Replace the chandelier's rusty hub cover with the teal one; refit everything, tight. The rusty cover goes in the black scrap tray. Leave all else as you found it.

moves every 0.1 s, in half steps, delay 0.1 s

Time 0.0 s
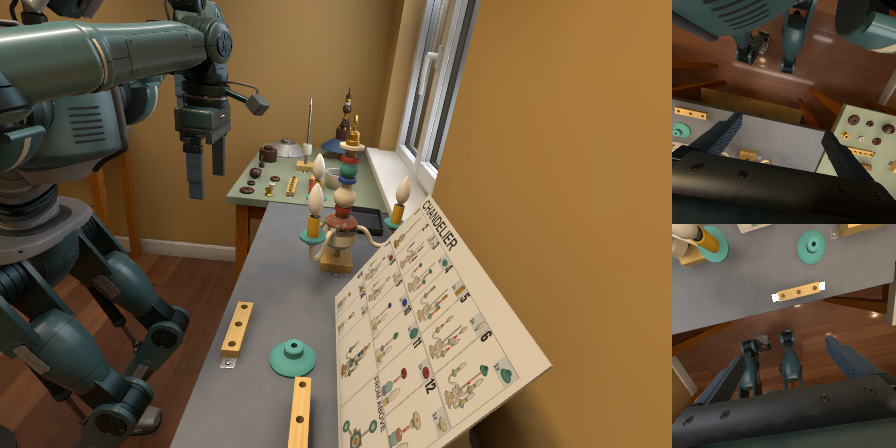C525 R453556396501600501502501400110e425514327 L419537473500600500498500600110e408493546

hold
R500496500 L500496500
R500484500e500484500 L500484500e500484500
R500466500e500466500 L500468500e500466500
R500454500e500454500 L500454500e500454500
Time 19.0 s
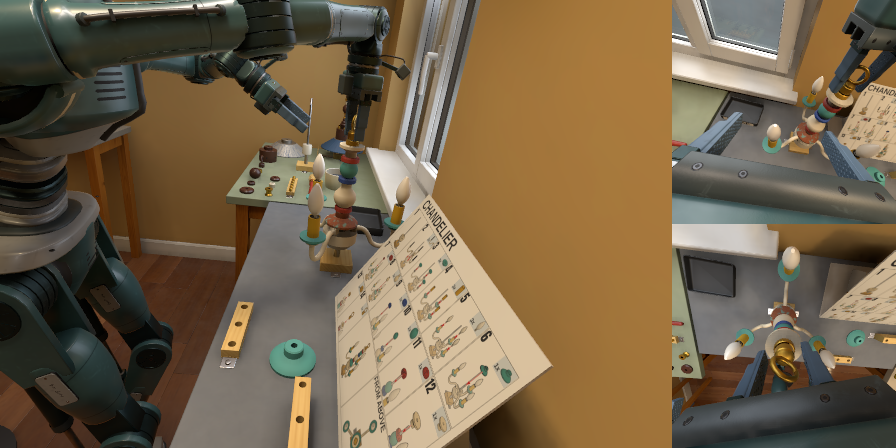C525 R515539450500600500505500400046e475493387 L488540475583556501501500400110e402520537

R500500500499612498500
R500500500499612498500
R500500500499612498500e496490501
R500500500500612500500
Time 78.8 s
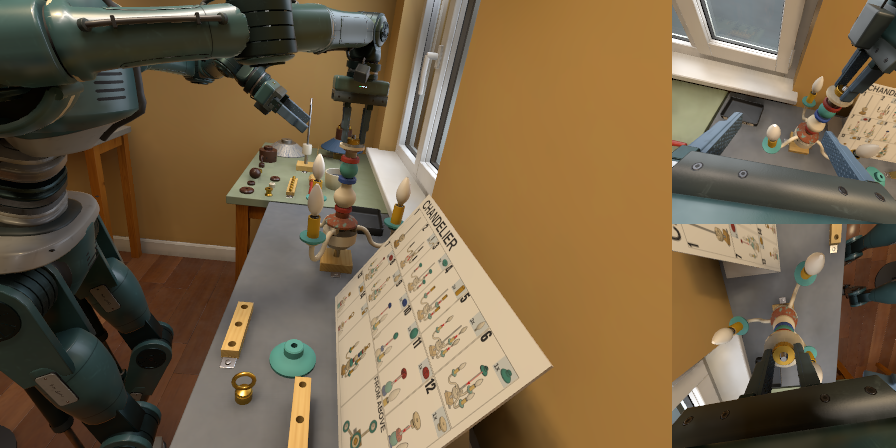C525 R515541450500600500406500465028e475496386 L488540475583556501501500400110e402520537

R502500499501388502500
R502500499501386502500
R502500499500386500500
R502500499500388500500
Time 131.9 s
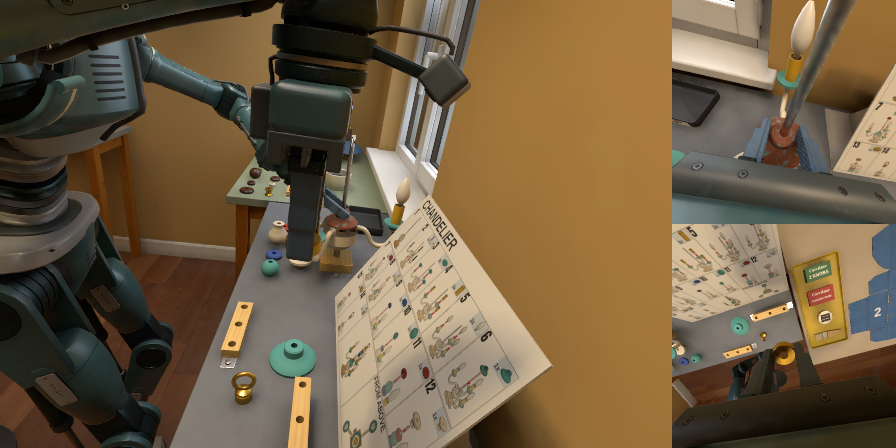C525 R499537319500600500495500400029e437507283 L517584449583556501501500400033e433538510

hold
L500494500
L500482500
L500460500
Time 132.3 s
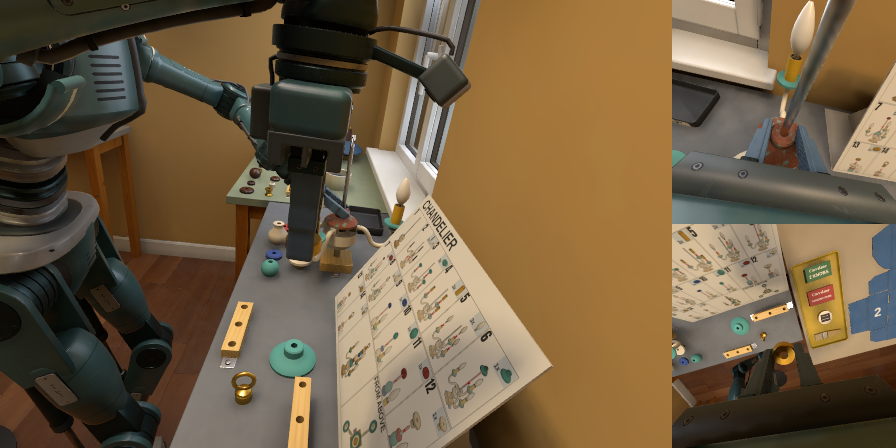C525 R499537319500600500495500400029e437507283 L517583449583556501501500400033e433537510

L501440502
L501424502
L500420500
L499418498
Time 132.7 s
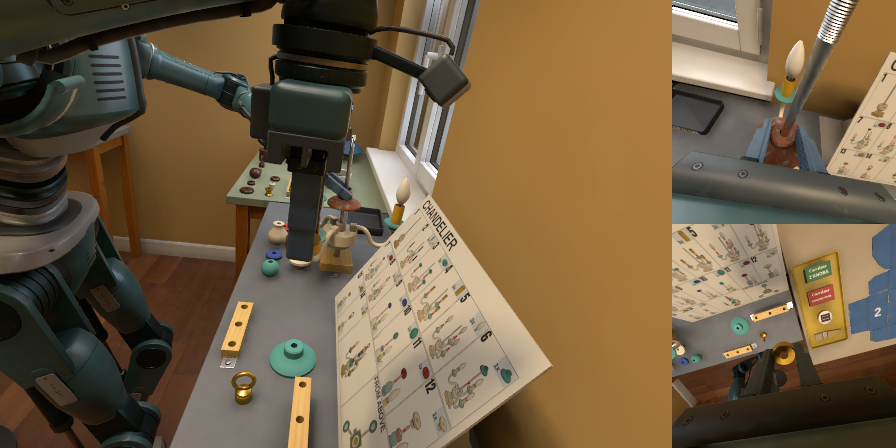C525 R499537319500600500495500400029e437507283 L517568449583556501501500400033e434529513

L500420500
L501420502
L500420500
L500418500
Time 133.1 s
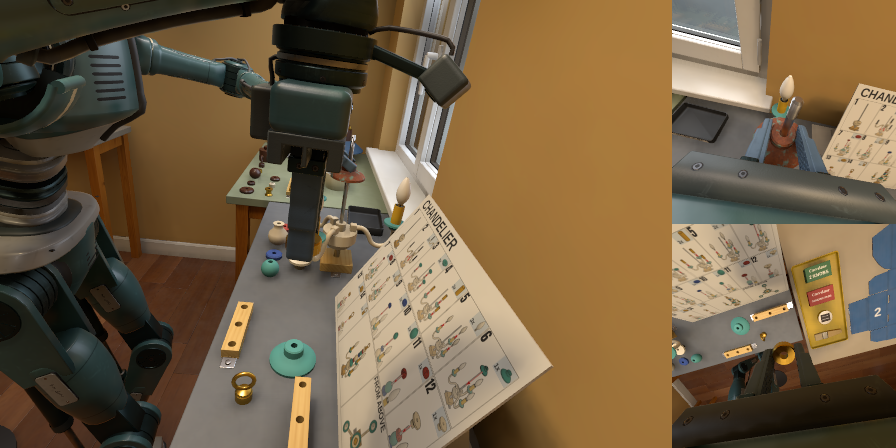C525 R499537319500600500495500400029e437507283 L517551449583556501501500400033e436521514

L500418500
L500418500
L500420500
L505428514500498500500
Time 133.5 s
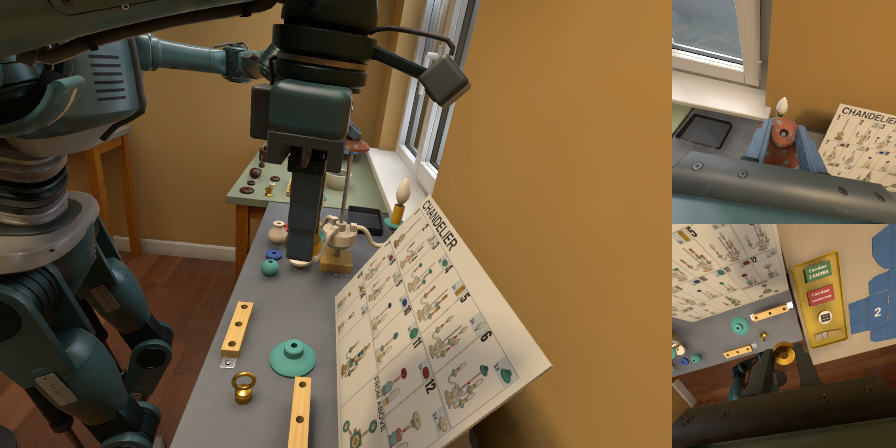C525 R499537319500600500495500400029e437507283 L517534449583556501501500400033e436512514

L513444538
L523466565500496500500
L530492589500494500500
L535506603500494500500
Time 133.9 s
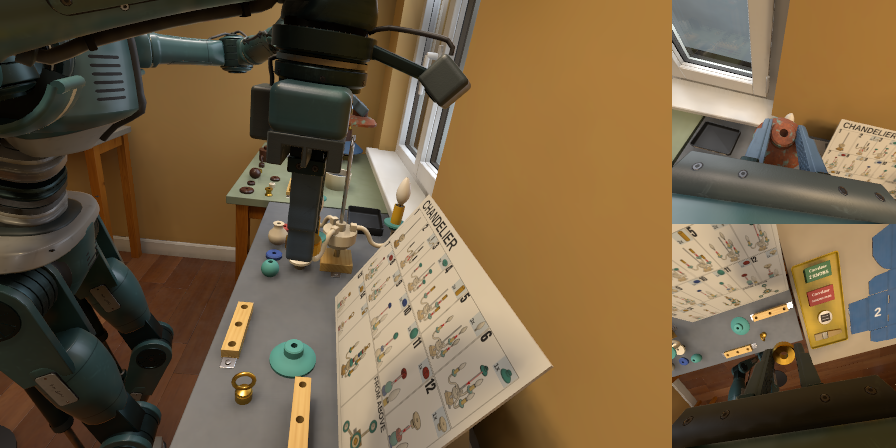C525 R499537319500600500495500400029e437507283 L522526462583556503504500400033e432508519

L536510607500494500500
L537510605
L535510603500494500500
L534510604500494500500e475500520
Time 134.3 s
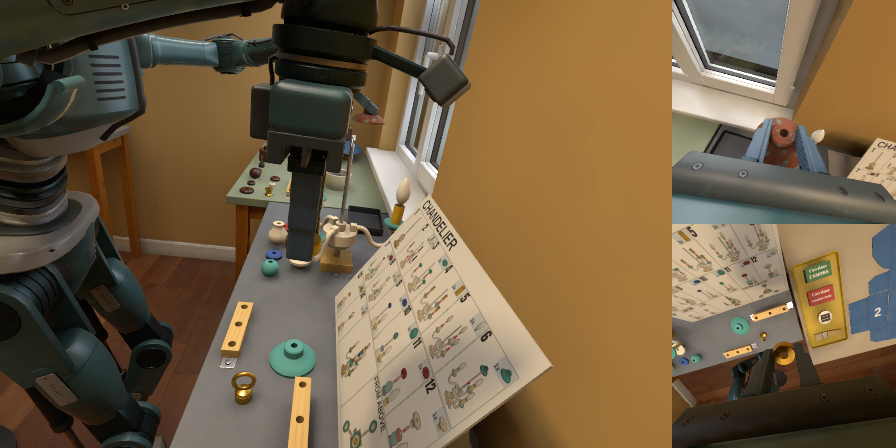C525 R499537319500600500495500400029e437507283 L529528484582556506508500400033e425510525

L534510604500494500500
L534518604500494500500
L533530600500494500500
L530548589502492499500
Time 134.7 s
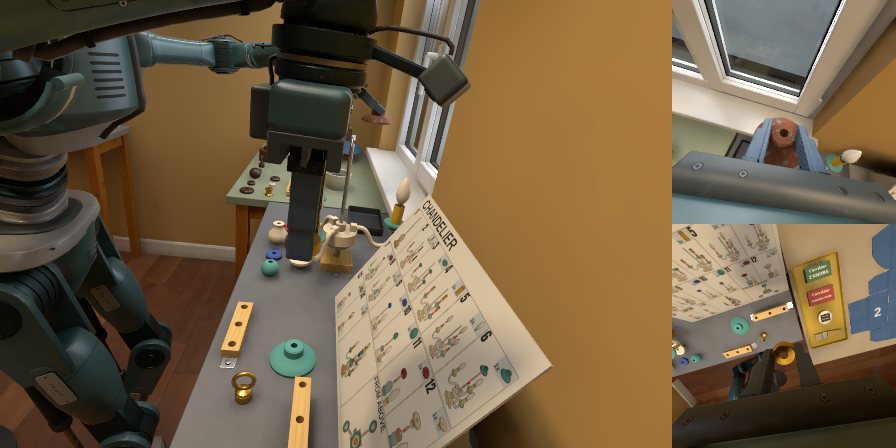C525 R499537319500600500495500400029e437506283 L537532506582556510512500401033e423511527

L525568571502492499500
L517590550500492500500
L509602526500494500500
L503608510500494500500
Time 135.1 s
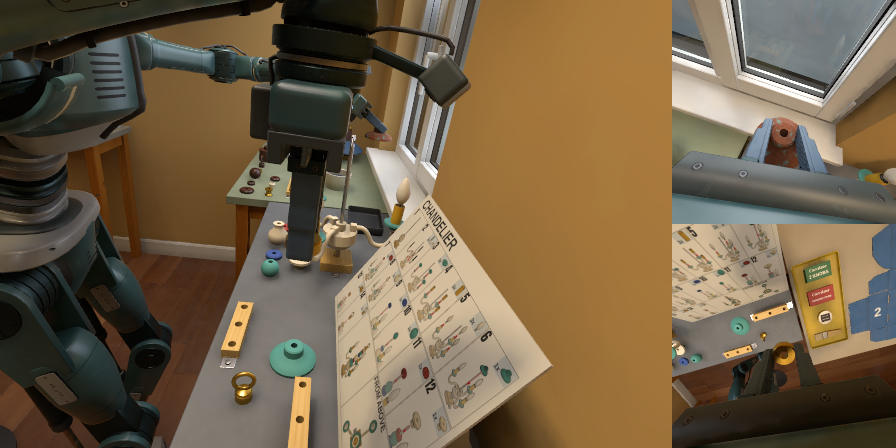C525 R499537319500600500495500400029e437506283 L541550518581556515518500402033e423519526

L500608503499494498500
L498610501499494498500
L500610500500494500500
L500608500502494499500
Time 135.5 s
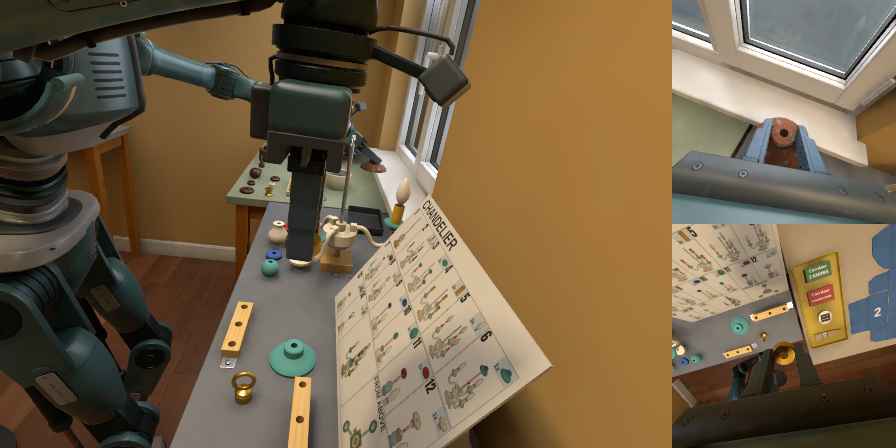C525 R499537319500600500495500400029e437506283 L541573518581556518522500402033e424530523

L500608500502494499500
L498604501500494500500
L498596501500494500500
L497576500500496500500
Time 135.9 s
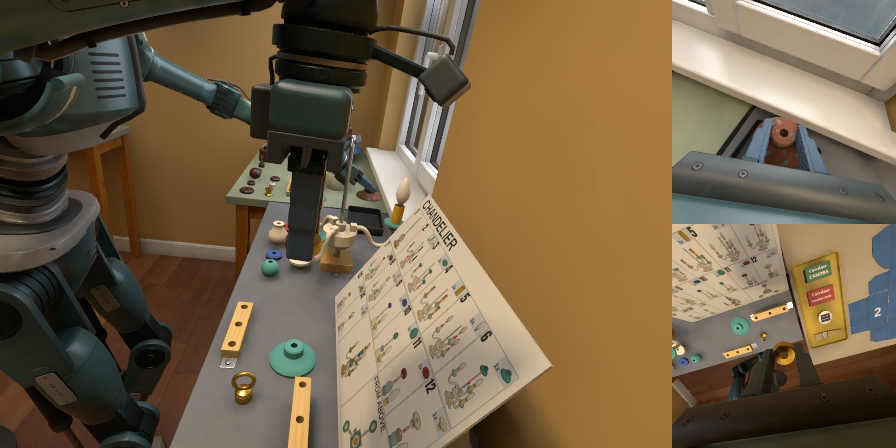C525 R499537319500600500495500400029e437506283 L541598519580556522526500404033e426541515

L499552498
L500526500500498500500
L500510500
hold
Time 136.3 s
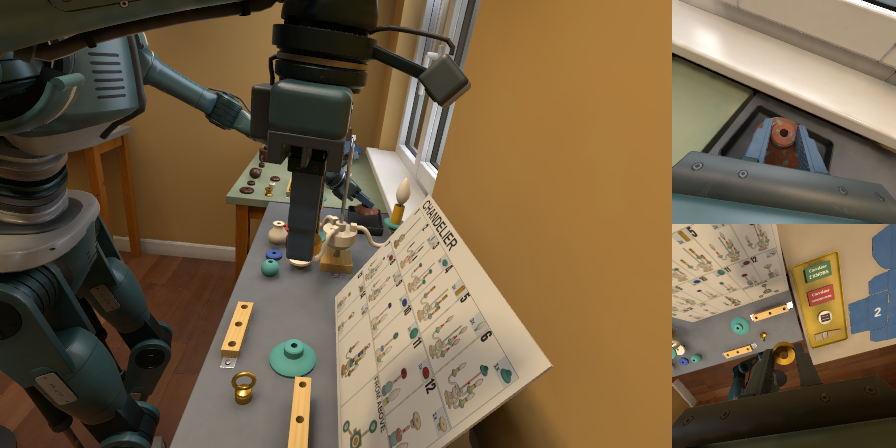C525 R499537319500600500495500400029e437506283 L541603519580556523527500404033e427545511

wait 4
L500498500
hold
hold
hold
L500508497
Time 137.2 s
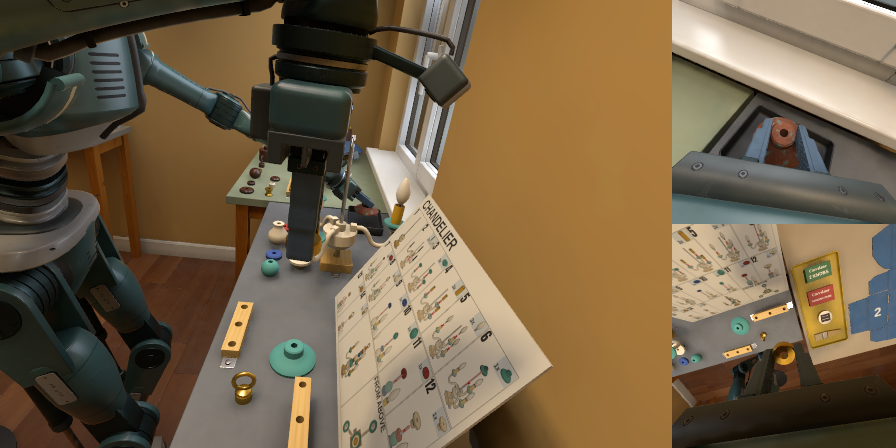C525 R499537319500600500495500400029e437506283 L541603518580556523527500404033e427545511

L499518496
L498530494
L499536496
L500534497
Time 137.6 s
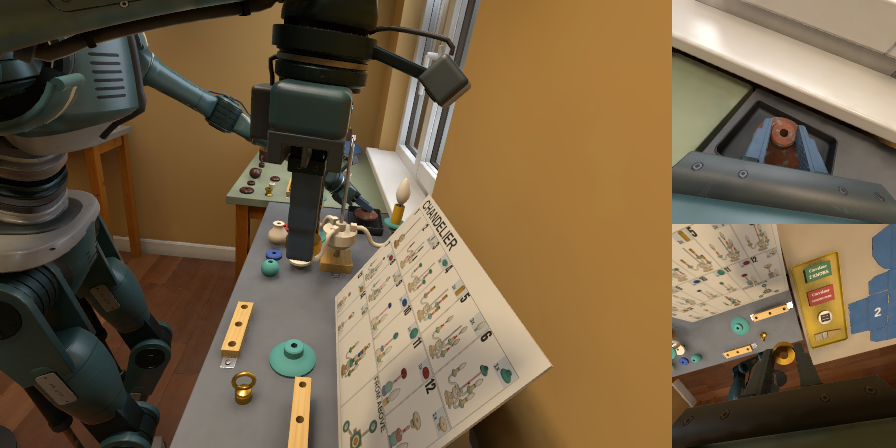C525 R499537319500600500495500400029e437506283 L540609518580556523527500404033e428548508

L500526500
L500518500
L499512498
L500506500
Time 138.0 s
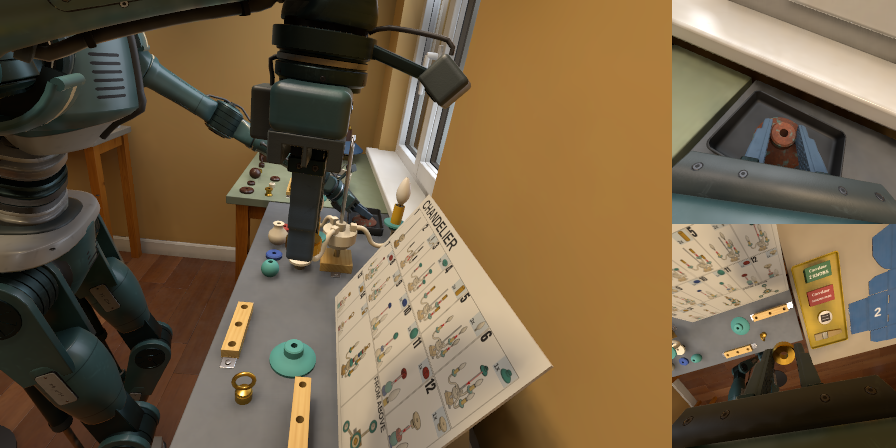C525 R499537319500600500495500400029e437506283 L541613517580556523527500404033e429550505

hold
hold
L498504501500500500521
hold
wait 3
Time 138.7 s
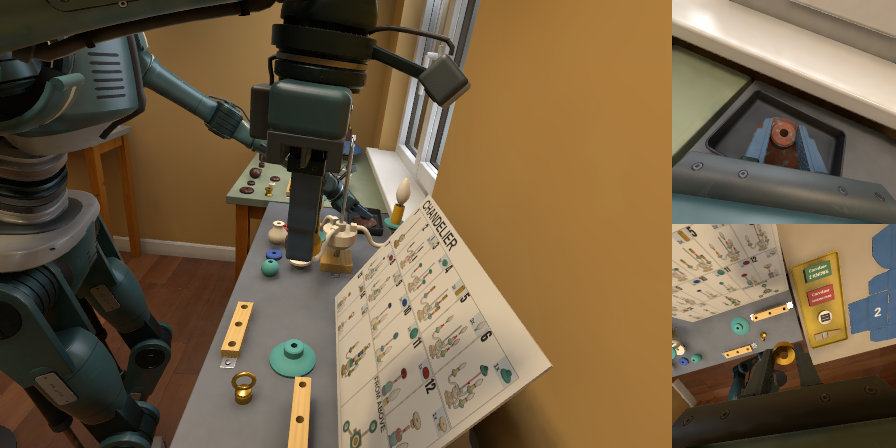C525 R499537319500600500495500400029e437506283 L541613517580555522527500404033e429550505

hold
hold
hold
L500496500
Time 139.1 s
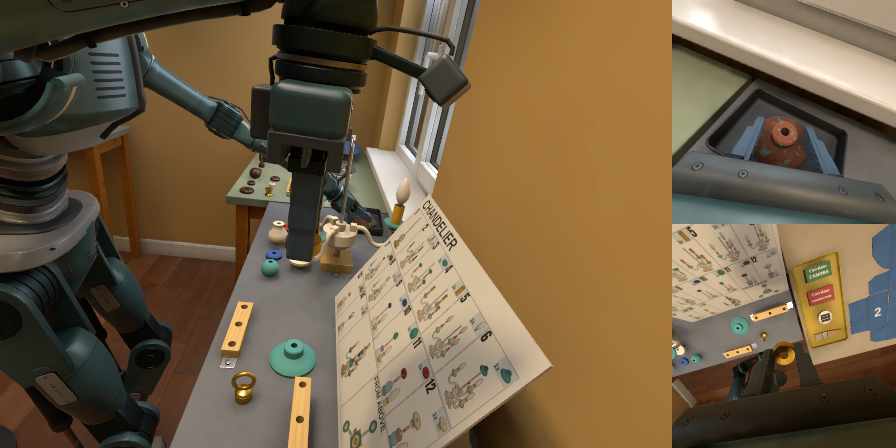C525 R499537319500600500495500400029e437506283 L540613518580556523527500404054e429550505

L500486500
L498472501
L493454500
L479442498
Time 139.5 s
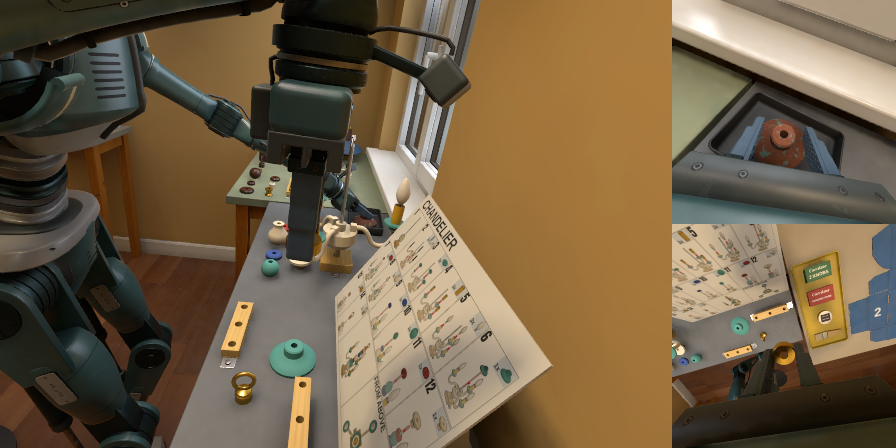C525 R499537319500600500495500400029e437506283 L540609518580556523527500404054e427548509

L444454498
L410474496
L393488496
L389492494
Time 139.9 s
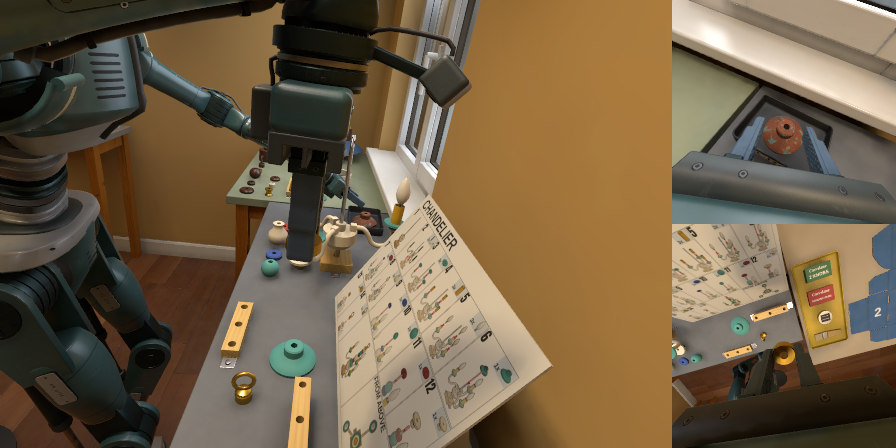C525 R499537319500600500495500400029e437506283 L526601517580556523527500404054e412545524

L389494494
L389494494
L389494494
L390494489
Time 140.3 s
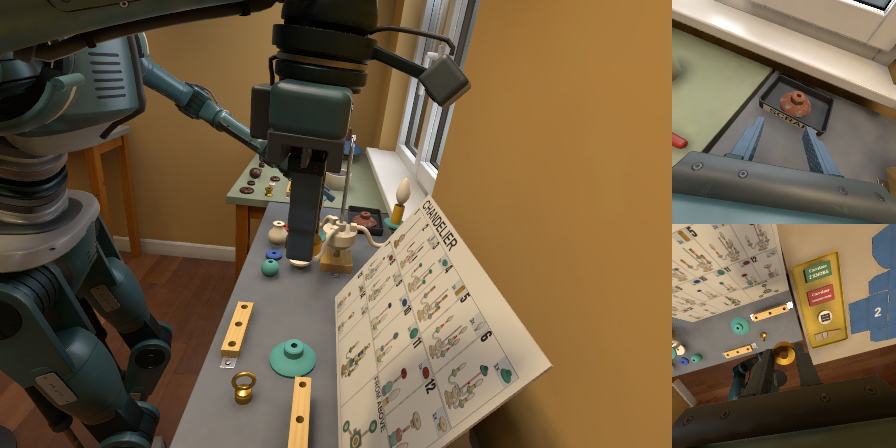C525 R499537319500600500495500400029e437506283 L503599515580556522527500404054e393542533

L402496467500504500500
L419496440500510500500
L452500411500518500500
L480502391500524500500
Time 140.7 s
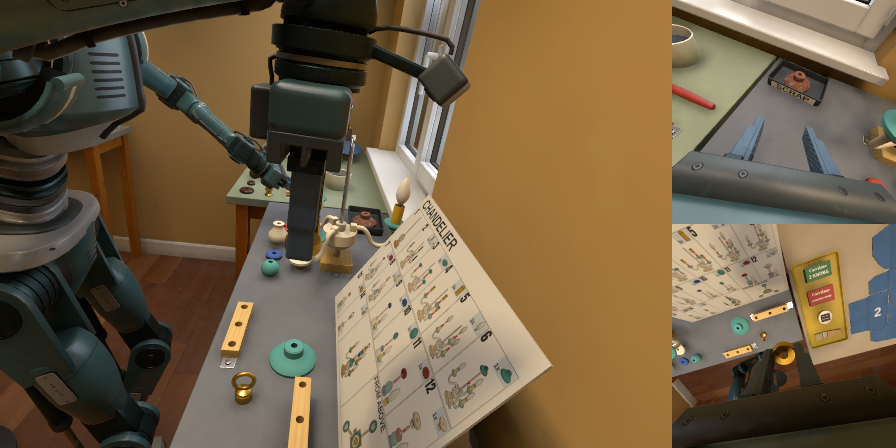C525 R499537319500600500495500400029e437506283 L483598506581556519522500403054e382540536

L497502384500524500500
L501500383498524501500
L503500382498524501500e544534478
L502500384500524500500e548534475
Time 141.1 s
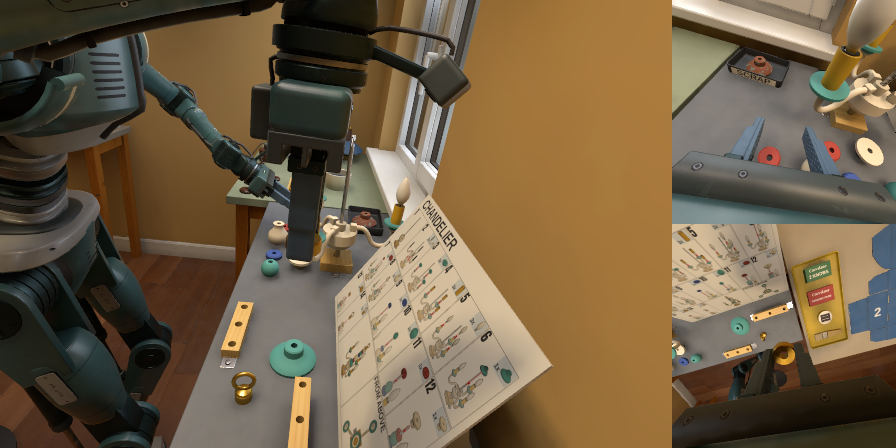C525 R499537319500600500495500400029e437506283 L483598482583556504505500400054e390547531

L502500384500524500500
L501498383500524500500
L501500383500524500500
L501500383500524500500
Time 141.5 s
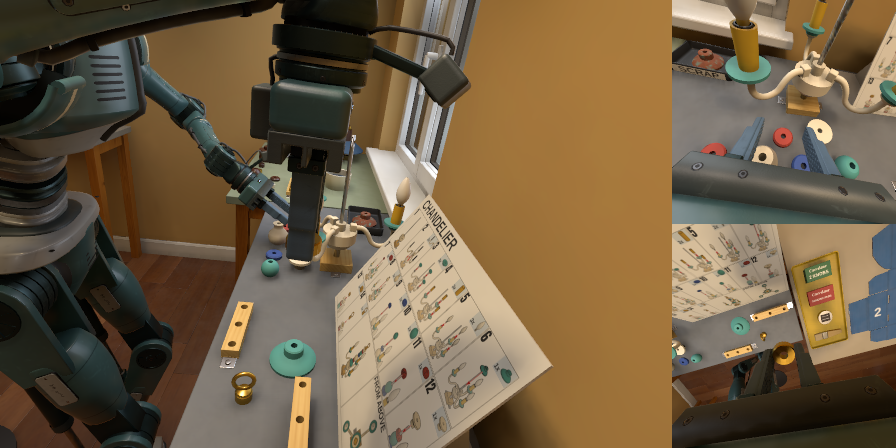C525 R499537319500600500495500400029e437507283 L483598457582556490487500401054e400555524

L501500383500524500500
L500500384500524500500
L500500384500524500500
L500500384500524500500
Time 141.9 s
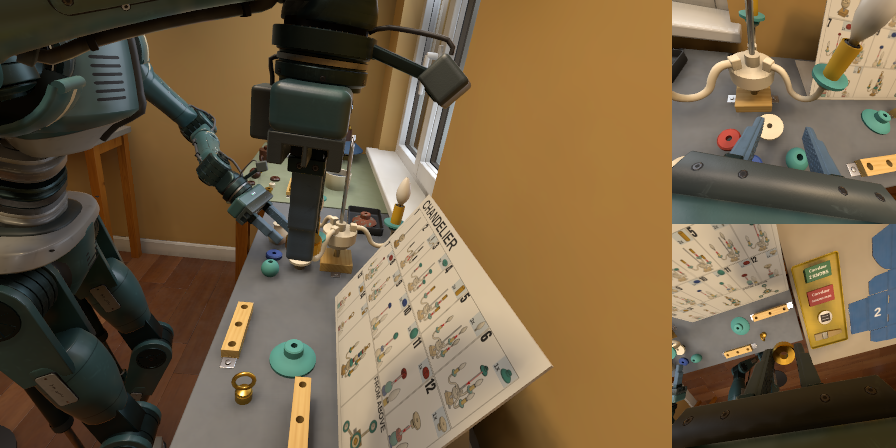C525 R499537319500600500495500400029e437507283 L483598432579556475470501405054e411561512

L500500384498526501500
L498500385498526501500
L498498385500524500500
L498500385500524500500
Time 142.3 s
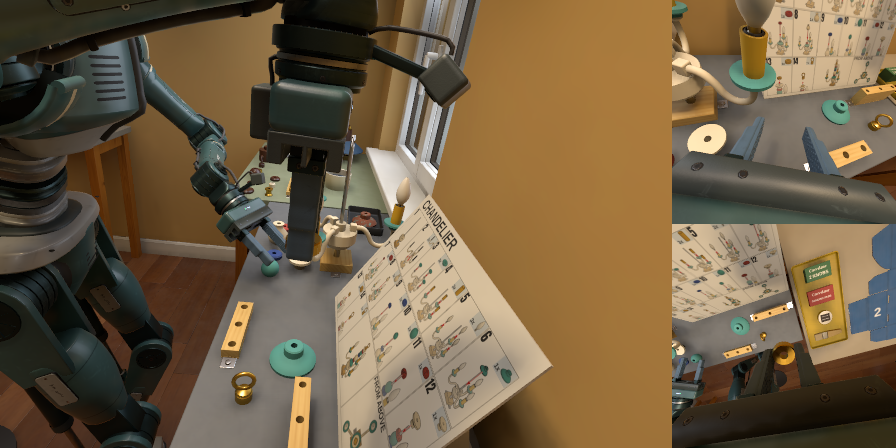C525 R499537319500600500495500400029e437507283 L483598407573556461453500412054e422564498

L501500386500524500500
L506504386500524500500
L521512396500526500500
L537522408500526500500
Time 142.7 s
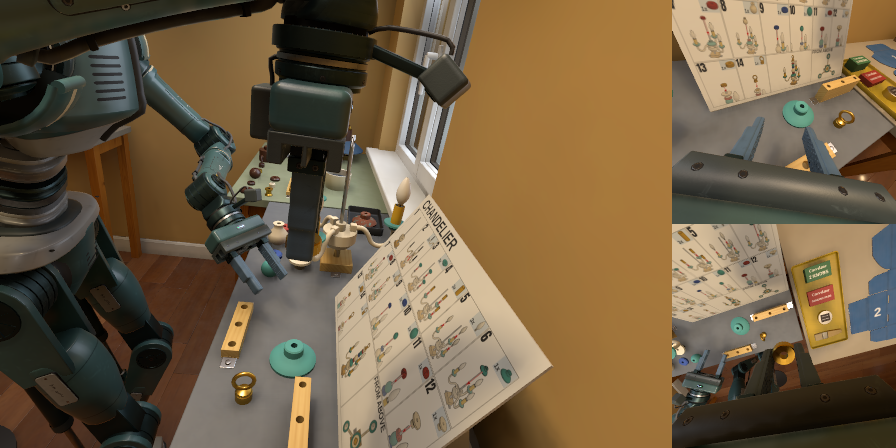C525 R499537319500600500495500400029e437507283 L484599383565556449438500421054e432562481

L550530426500524500500
L552532442498520501500
L542524462498516501500
L529516479500510500500
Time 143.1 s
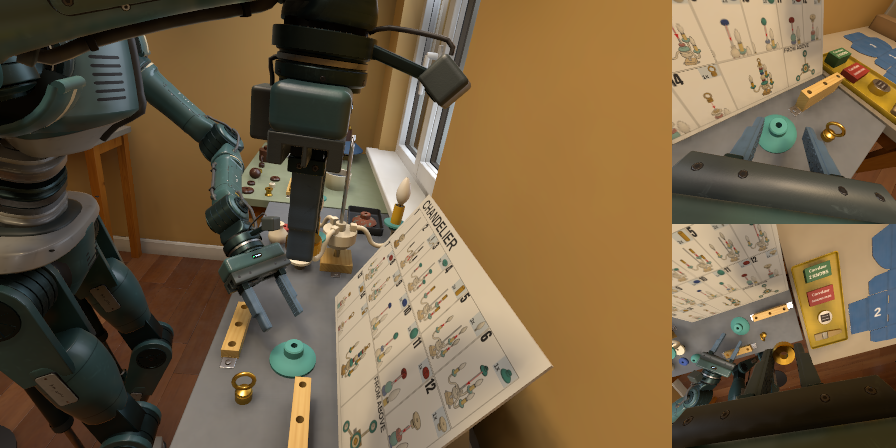C525 R499537319500600500495500400029e437507283 L494605368556556439427500432054e439557469

L514508492
hold
hold
hold
hold
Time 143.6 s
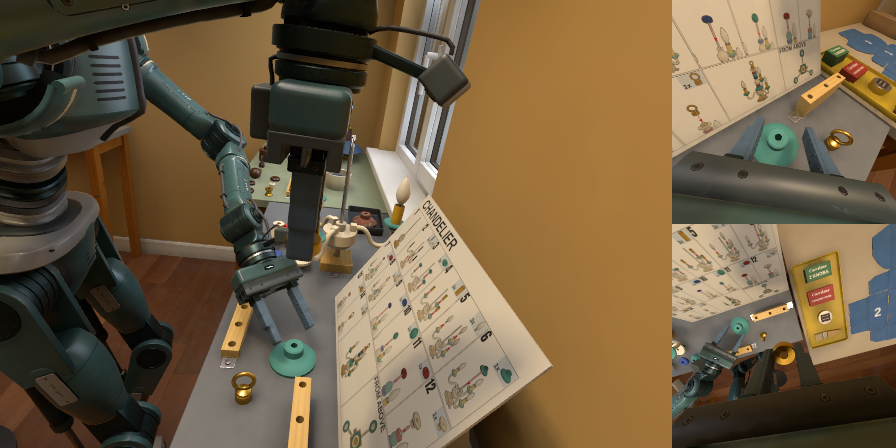C525 R499537319500600500495500400029e437507283 L497606366554556437425500434054e440555467

L500502500
hold
L500502500
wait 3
L503510498
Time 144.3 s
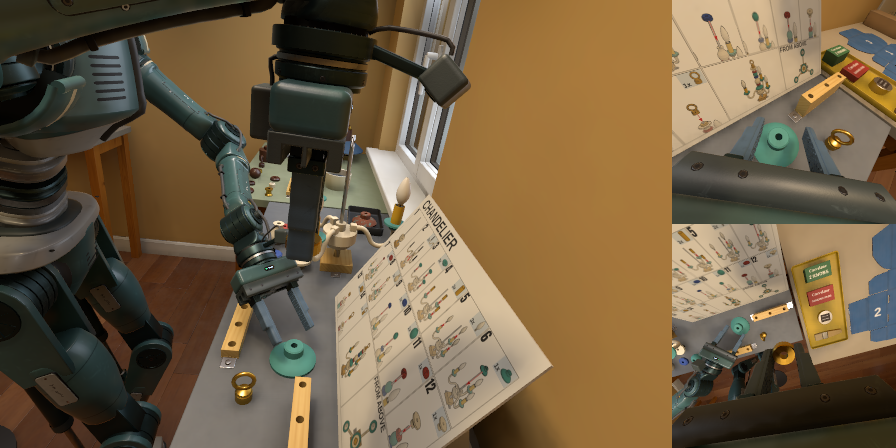C525 R499537319500600500495500400029e437507283 L497606366554556437425500434054e440556467

L506520498
L508528497
L509530499
L506526498
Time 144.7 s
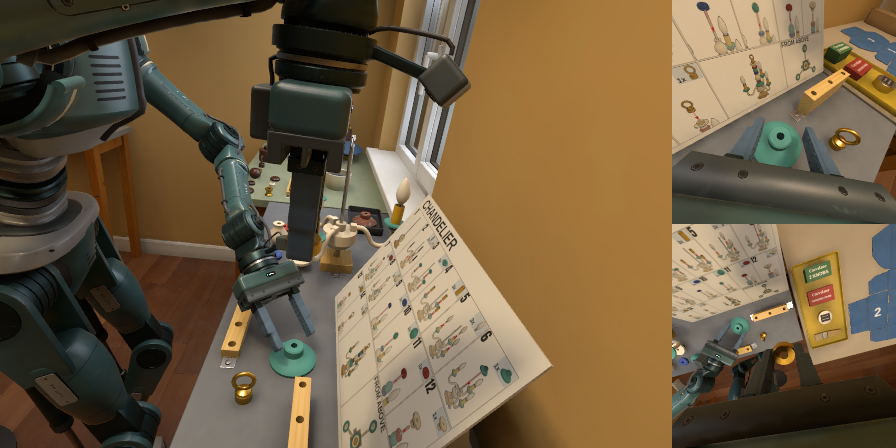C525 R499537319500600500495500400029e437507283 L498611365554556437425500434054e438557464

L502520499
hold
L500504500
hold
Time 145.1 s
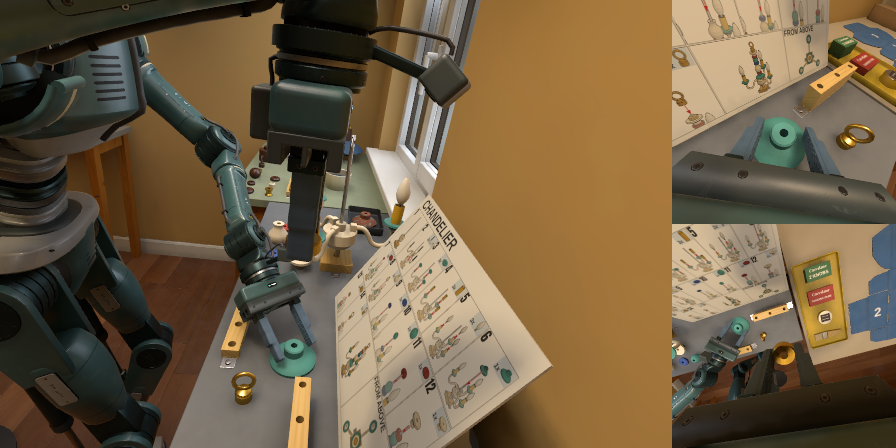C525 R499537319500600500495500400029e437507283 L498614365554556437425500434054e438558463

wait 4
L501498502
hold
hold
hold
L500500500500502500460
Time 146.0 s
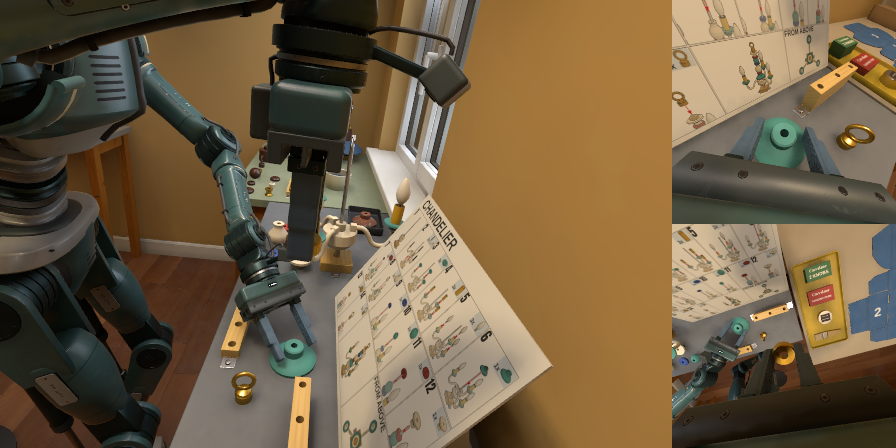C525 R499537319500600500495500400029e437507283 L498614365554556437425500434054e438558463

L500500500500502500460
L500500500500500500460
L500500500500500500460
hold
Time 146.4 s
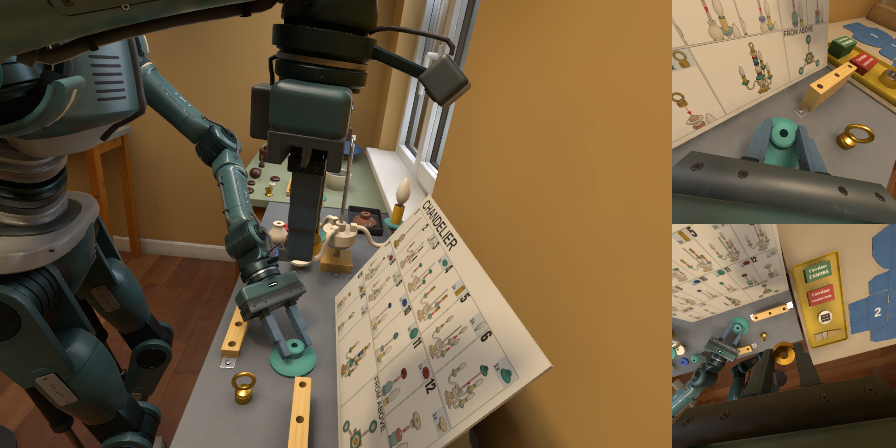C525 R499537319500600500495500400029e437507283 L498614365554556437424500435032e438558463

hold
L500494500
L500482500
L499458498e509486513
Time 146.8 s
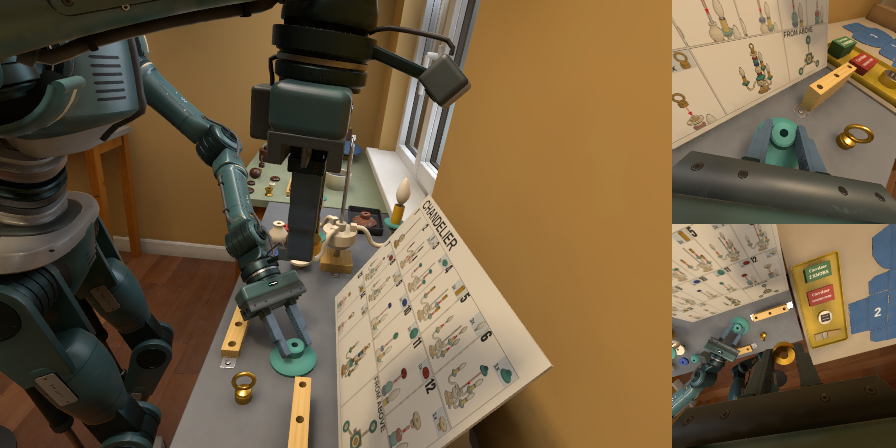C525 R499537319500600500495500400029e437507283 L499613365554556437424500435032e439557464

L499432498
L500408500
L500396500
L500390500
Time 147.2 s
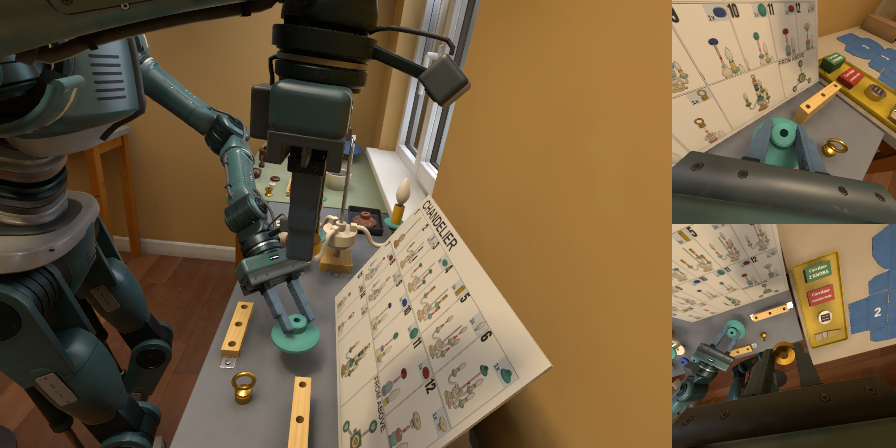C525 R499537319500600500495500400029e437507283 L499595365554556437424500435032e444549469

L500388500
L500390500e525442514
L499390498e521442509
L499390498e520438507
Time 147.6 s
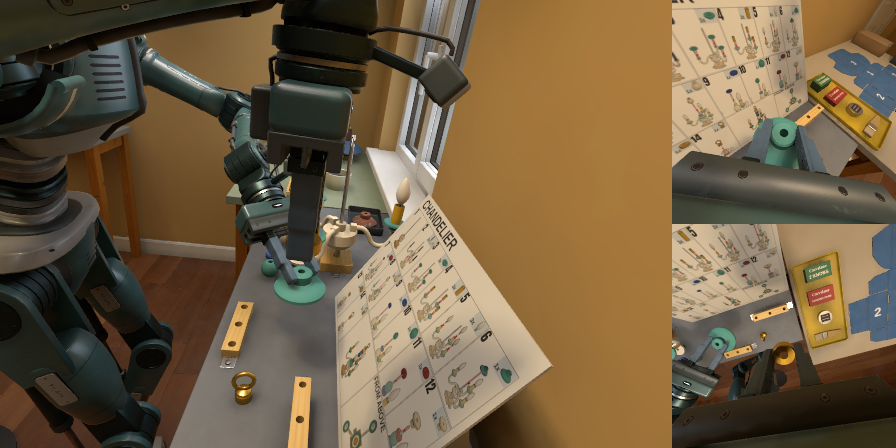C525 R499537319500600500495500400029e437507283 L498571365554556437424500435032e450536472

L500388500e519430506
L501390502e515432504
L502390506e512432503
L506396518500498500500e507440512
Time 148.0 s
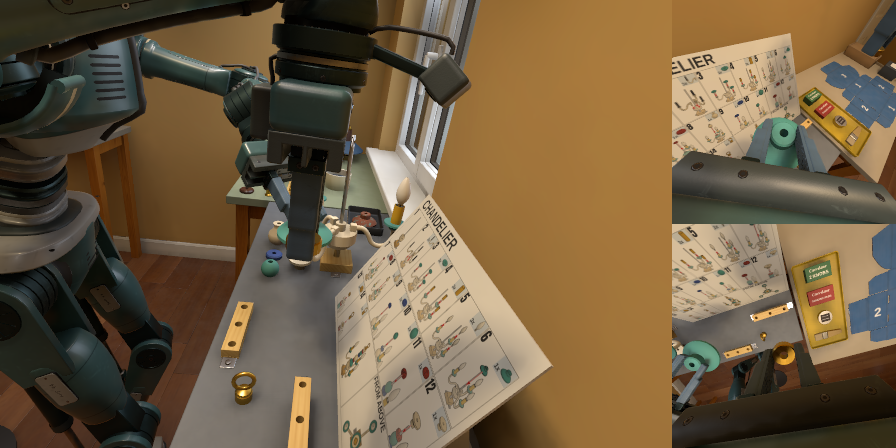C525 R499537319500600500495500400029e437507283 L499548366554556437424500435032e453521473

L509404536500496500500
L514420557500488500500
L519444573500476500500
L524464587500466500500
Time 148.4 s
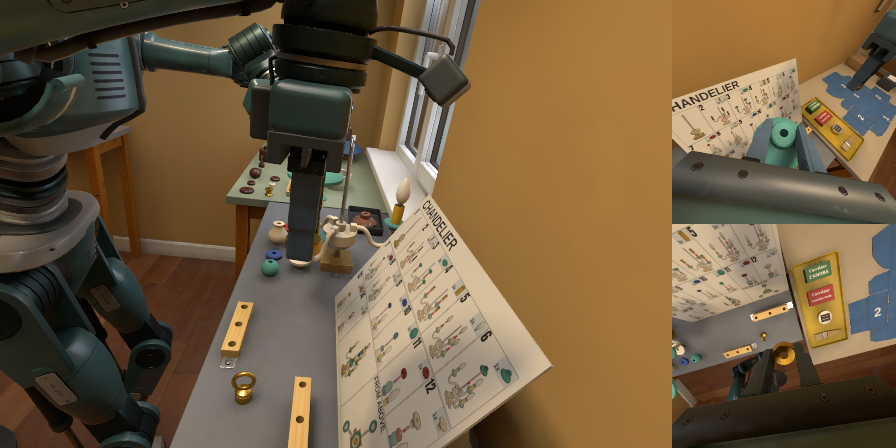C525 R499537319500600500495500400029e437506283 L501530377560556442430500428032e452511480

L526478600500464500500
L527488609500464500500
L528494613500464500500
L528496613500466500500
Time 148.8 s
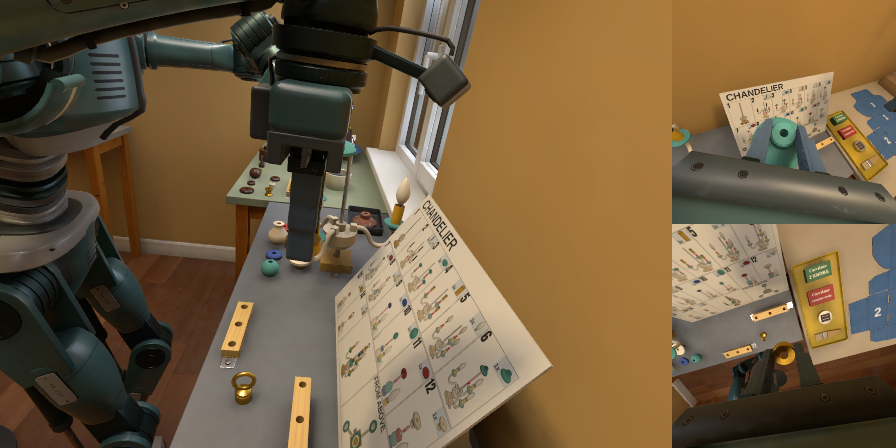C525 R499537319500600500495500400029e437506283 L507527399572556460452500413032e449509492

L528498613500466500500
L525498613500466500500
L525498613500466500500
L525496613500466500500
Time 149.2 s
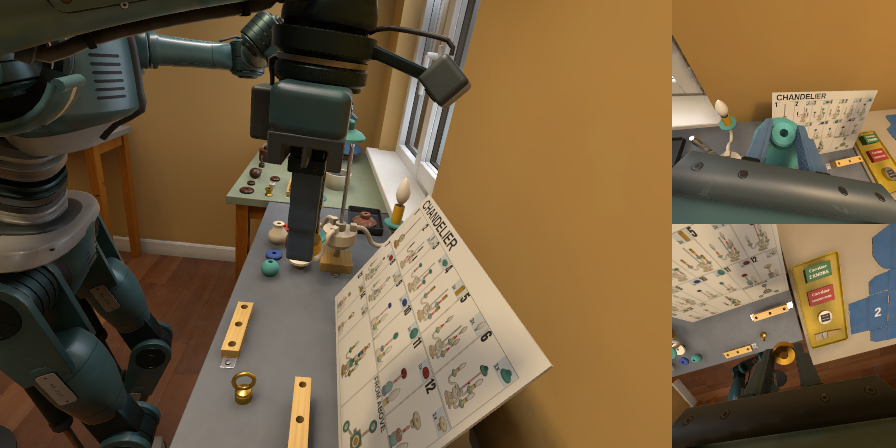C525 R499537319500600500495500400029e437506283 L513527426581556481478500403032e443509504

L524496614502466499500
L521498603502468499500
L516502587500472500500
L512510561500480500500
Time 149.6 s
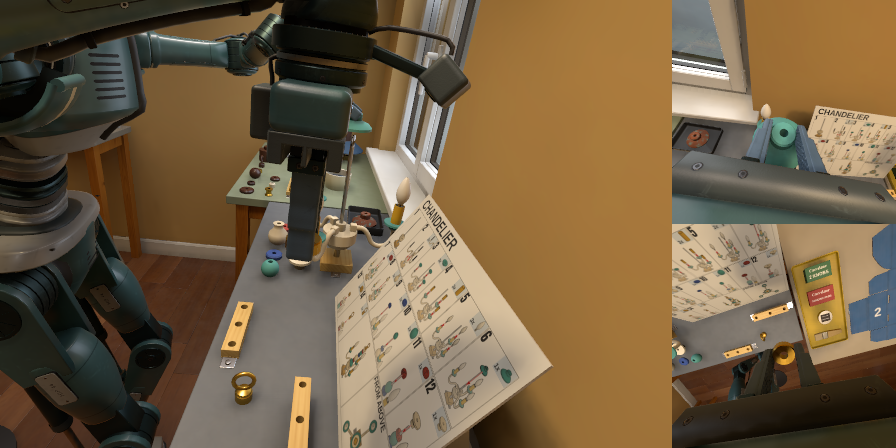C525 R499537319500600500495500400029e437506283 L517527447583556499499500400032e438509512

L507518530
L503518510
L501508502500500500500
hold
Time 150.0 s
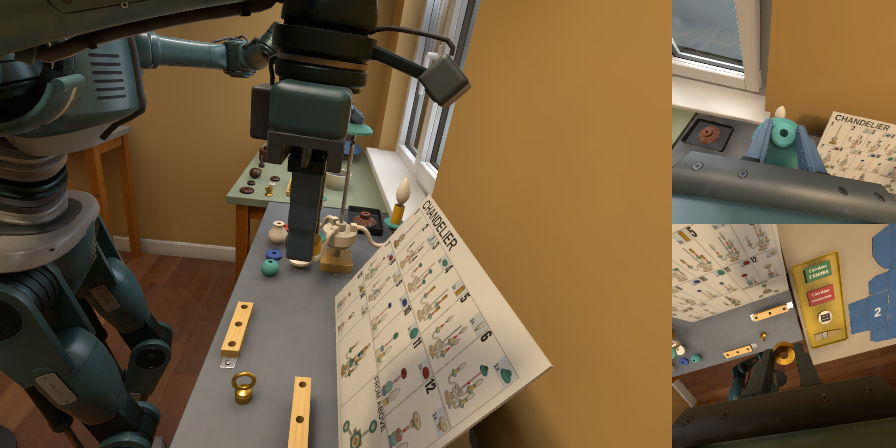C525 R499537319500600500495500400029e437506283 L518530449583556501501500400032e437510513

hold
hold
L500504500
L500512500
L498516501
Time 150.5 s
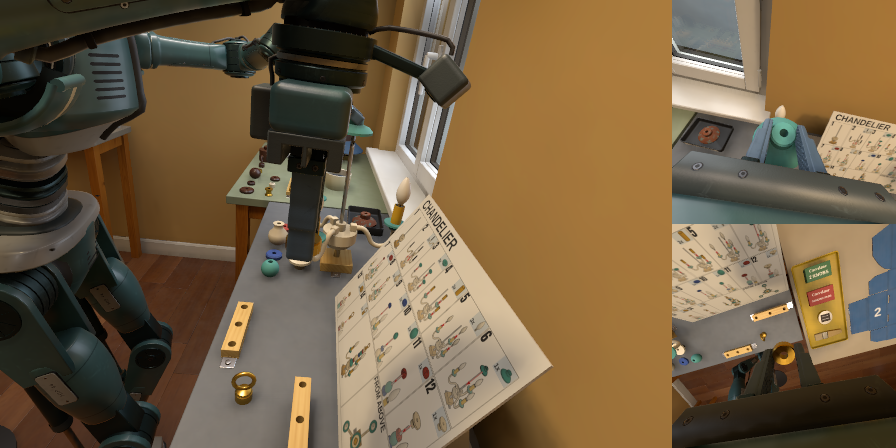C525 R499537319500600500495500400029e437506283 L518531449583556501501500400032e437511513

L498516501
L500514500
L500512500
L499508498
